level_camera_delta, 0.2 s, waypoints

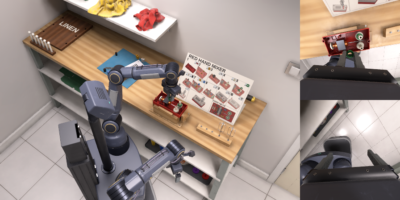R 89 1417 652, 0 100 0, 29 0 -96, 110. L 88 1314 1049, -1 100 0, 63 0 -78, 23. Base. Camera 1484, -2 79 62, 100 2 0

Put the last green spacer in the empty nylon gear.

R500500500 L529514474500499499496 B500500500
